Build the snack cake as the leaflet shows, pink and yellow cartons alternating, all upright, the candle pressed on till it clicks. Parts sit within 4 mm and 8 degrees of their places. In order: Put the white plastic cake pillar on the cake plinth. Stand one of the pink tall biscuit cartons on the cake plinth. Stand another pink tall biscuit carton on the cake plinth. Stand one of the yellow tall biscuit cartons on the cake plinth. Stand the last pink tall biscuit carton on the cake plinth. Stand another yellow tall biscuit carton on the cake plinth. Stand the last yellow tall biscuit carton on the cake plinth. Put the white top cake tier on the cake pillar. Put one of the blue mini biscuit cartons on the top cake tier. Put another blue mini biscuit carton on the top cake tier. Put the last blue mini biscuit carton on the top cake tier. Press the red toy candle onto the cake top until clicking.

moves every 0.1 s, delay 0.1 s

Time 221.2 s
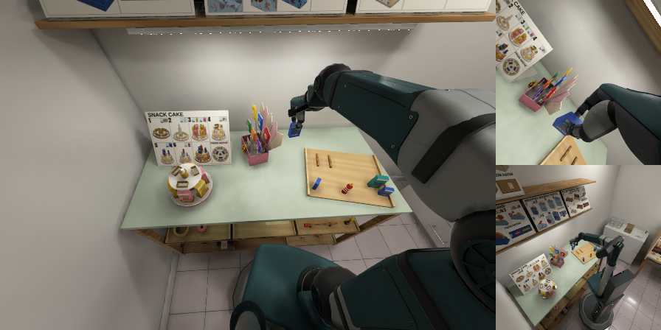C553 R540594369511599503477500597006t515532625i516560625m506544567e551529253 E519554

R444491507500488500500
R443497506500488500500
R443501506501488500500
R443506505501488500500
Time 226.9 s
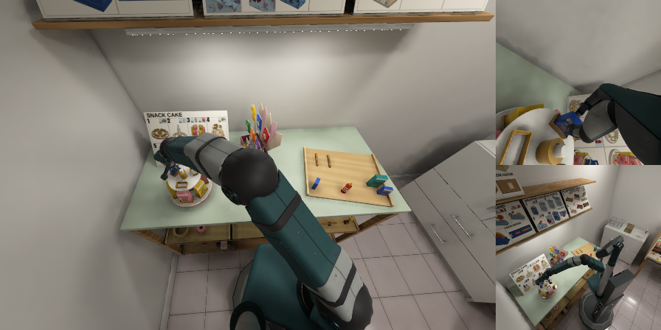C553 R412649356504598519409496542005t515532624i515561626m506544567e500559288 E517553

E419473
E434478
hold
hold
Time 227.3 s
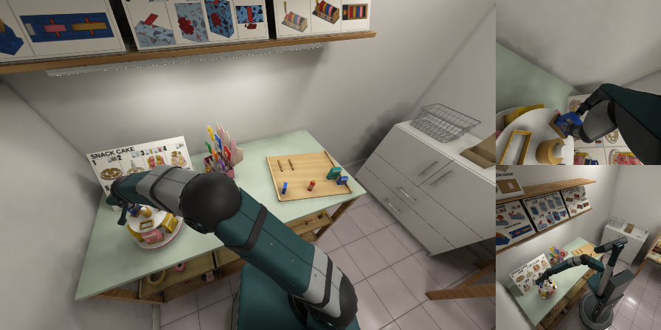C547 R378651322498598520401496512005t515532624i515561626m506544567e483561284 E499547

hold
hold
hold
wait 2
R501499500t500503499i501497499
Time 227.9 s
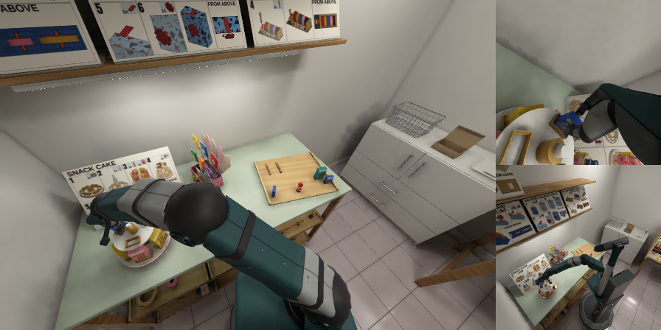C546 R375651317497598520400496509005t515532624i515561626m506544567e481562283 E497546

Rt501500500i500499500
R500499500t500498500i500502500
R500497500t500496500i499504500
R500487500t500489500i500512499m500500502
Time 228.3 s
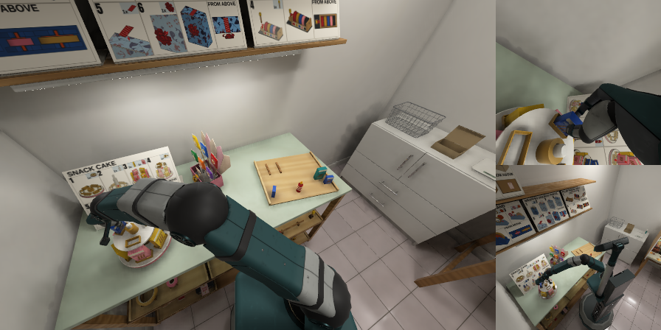C546 R375651317497598520400496509008t516530624i515562626m506544567e481561283 E497546

R502477503500501501500t500488500i500513499m500499503
R509473517499505502500t500492500i500509500m500498504
R517473532497510502500m500500505
R522474541496512503500m500501504
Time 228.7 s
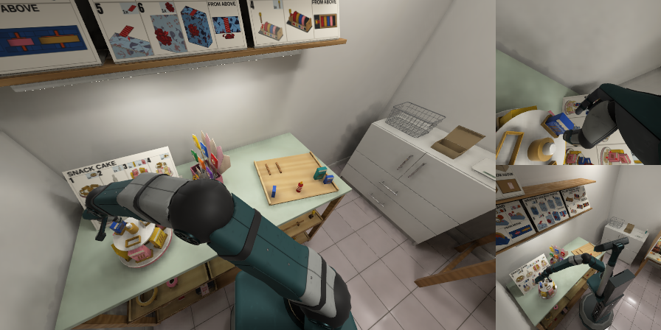C546 R378641322496598519401494514025t515519624i515575625m506542570e486557284 E497546

R525476543497513504500
R527478543497514504500i500499500
R528478543497514504500m500500501
R530478543497514504500
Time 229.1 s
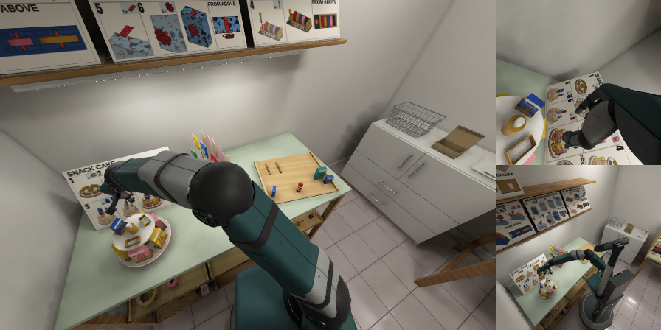C546 R388631339494599514406489533026t515519624i515575626m506543573e494551288 E497546

R531478542497514504500
R533479540497514504500
R534479540497514504500
R535478539497514504500
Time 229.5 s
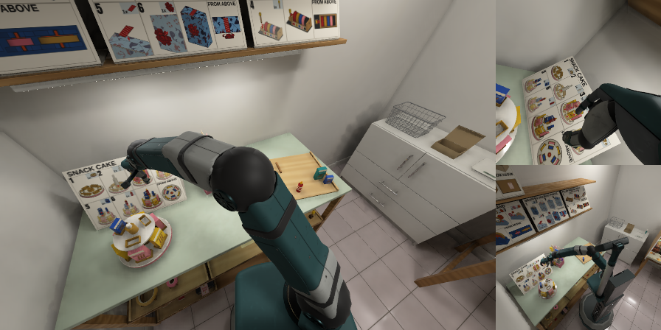C546 R401622356490599511416486553026t515519624i515575626m506543574e503547291 E497546

R537478538497513504500
R538478536498513505500
R539479535498514505500
R540479534498514505500
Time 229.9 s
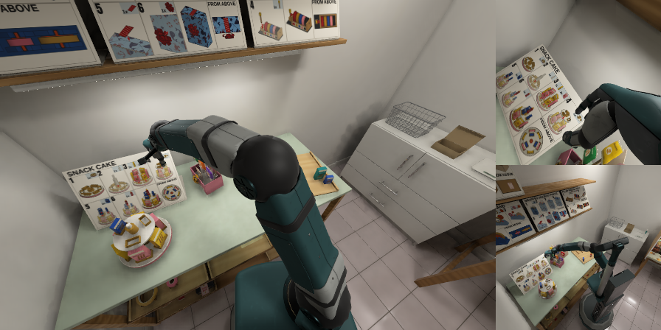C546 R416613372485598510430482569026t515519624i515575626m506543574e511543292 E497546

R541479533498514505500
R543481532498514505500
R544482531498514505500
R545483530498514506500
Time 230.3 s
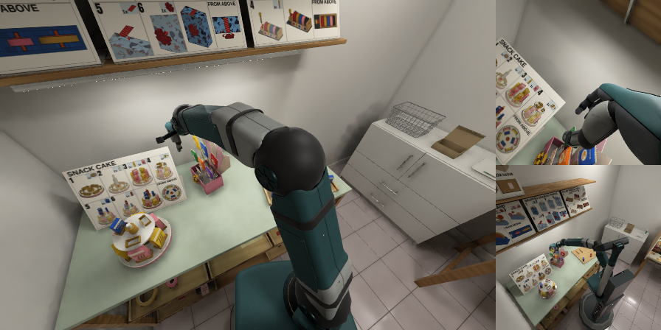C546 R433604385479597510447480583026t515519624i515575626m506543574e519540292 E497546

R546485529498515506500
R548487528499515506500
R550490527499515506500
R551491525499515506500
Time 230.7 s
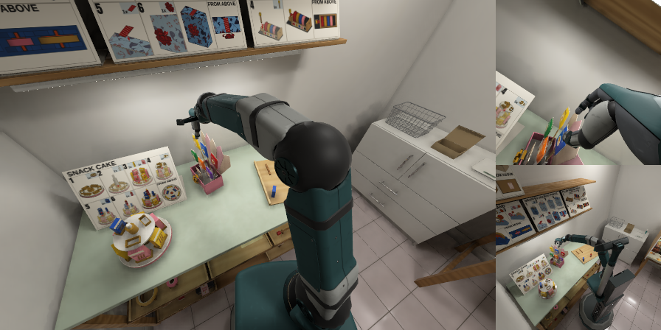C546 R452598397472595513468479592026t515519624i515575626m506543574e526538291 E497546

R551493523499515506500
R552496522500515507500
R554498521500515507500
R555500519500515506500
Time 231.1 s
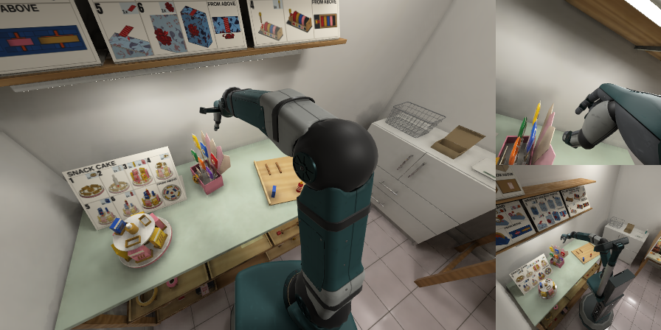C546 R473595406466592519492478597026t515519624i515575626m506543574e532537290 E497546

R555502517500515507500
R555505515500515507500
R555508513501515507500
R555510512501515507500
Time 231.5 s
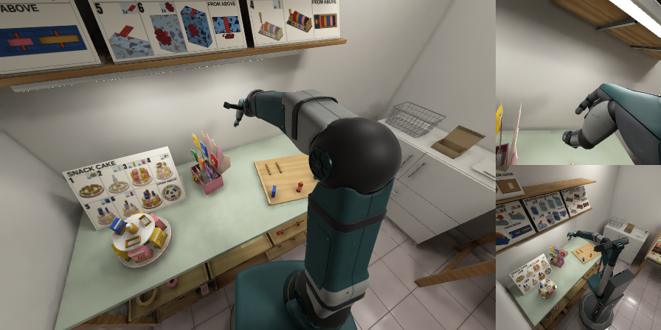C546 R495597413461588527516478596026t515519624i515575626m506543574e536536289 E497546

R555511510501515507500
R555513508501514506500
R554516506502514506500
R554518505502514507500
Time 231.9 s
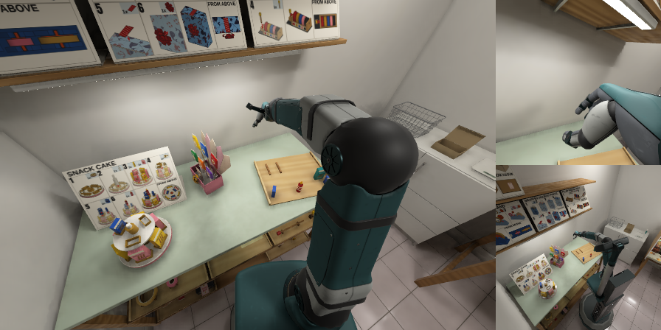C546 R517601418459584536539480590026t515519624i515575626m506543574e540536289 E497546

R553520504502514507500
R553522502502514506500
R552524500502513506500
R551525498503513506500
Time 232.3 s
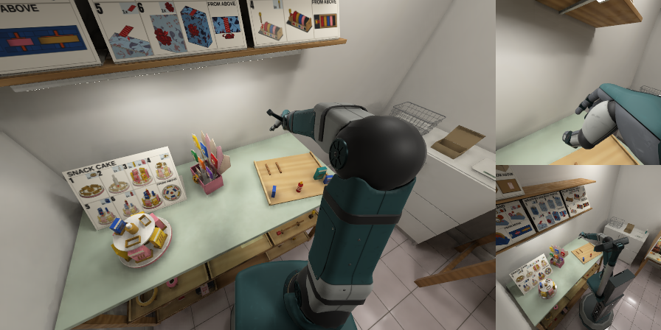C546 R539610419459578547558482579026t515519624i515575626m506543574e544537292 E497546

R550526497503513506500
R550527495503513506500
R549528494503513506500
R548529493503512505500
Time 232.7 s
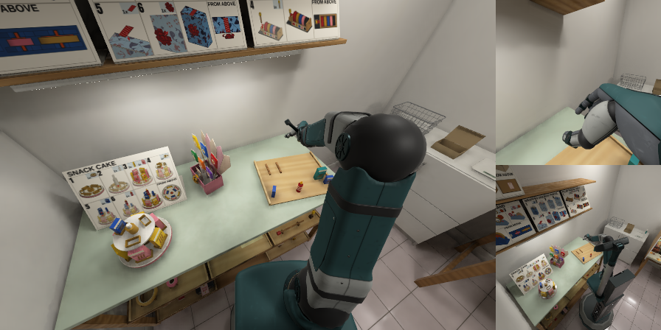C546 R559621418462572558574485566026t515519624i515575626m506543574e549539297 E497546

R548529492504512505500
R548529490504512506500
R547528488504512506500
R547528486504512505500
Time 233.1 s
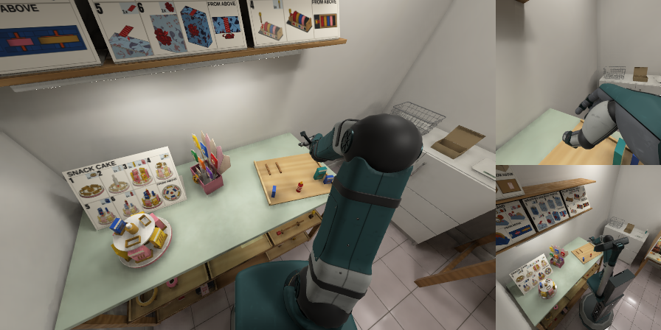C546 R578633415467565568585489551026t515519624i515575626m506543574e556543303 E497546

R547529485504512505500
R546529484504512505500
R542527484504511505500
R527517489503507503500
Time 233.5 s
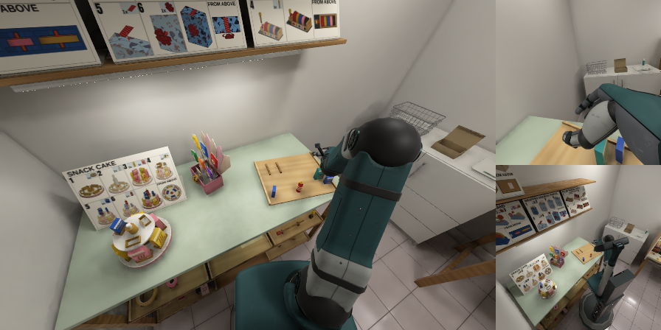C546 R598645409475559577593494535026t515519624i515575626m506543574e564549309 E497546

hold
R503500498
hold
hold
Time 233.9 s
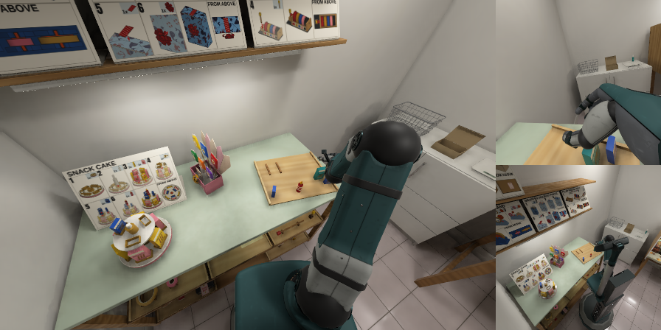C546 R602648407478557579595494531026t515519624i515575626m506543574e566550310 E497546

hold
R517512492502505502500
R534524485505509504500
R539529481505511505500
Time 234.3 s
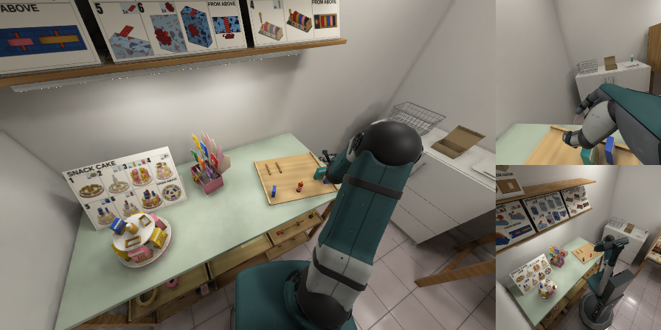C546 R608651405480555581596496526026t515519624i515575626m506543574e571553312 E497546

R535526482505510504500
R525521486503507503500
R515517491502504502500
R508510495
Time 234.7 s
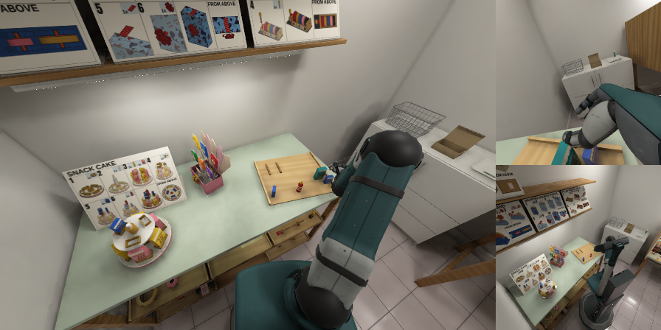C546 R620661399487549586599500514026t515519624i515575626m506543574e577560316 E497546

hold
R501500499500500500500
hold
hold
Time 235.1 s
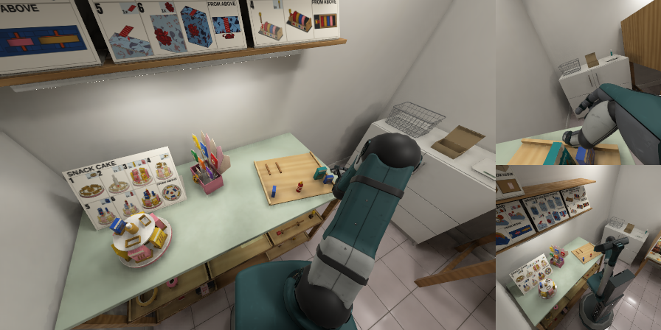C546 R621663398488548587599500513026t515519624i515575626m506543574e578561316 E497546

R498506499t500494500i500506500
R495514499
R493520499500499500500
R493524498
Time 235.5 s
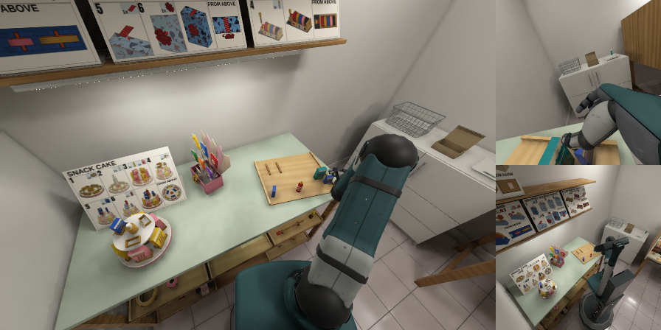C546 R619668398488548587599500514033t515513624i515580626m506543574e579564318 E497546

R495525498500499499500
R497524499
R498519499
R499513500
